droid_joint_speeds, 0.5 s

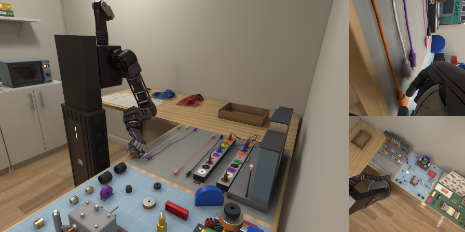R joints 24 7 144 128 6 -62 -89, -153 -441 10, -67 -7 -73, 11 -99 0, 9, tips 14 24 90, 15 54 92, 5 37 62, -8 34 55, -18 33 50. Torso joints 663. Base. Camera -678 -1055 490, 75 56 -35, 61 -79 3

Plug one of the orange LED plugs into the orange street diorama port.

[-0.01, -0.05, 0.03, -0.05, 0.05, 0.07, 0.00, 0.89, 0.000, 0.000, 0.000, 0.000, 0.000, 0.000, 0.000, 0.000, 0.000, 0.000, 0.000, 0.000, 0.000, 0.000, 0.000, 0.000, 0.000, 0.000, 0.000]
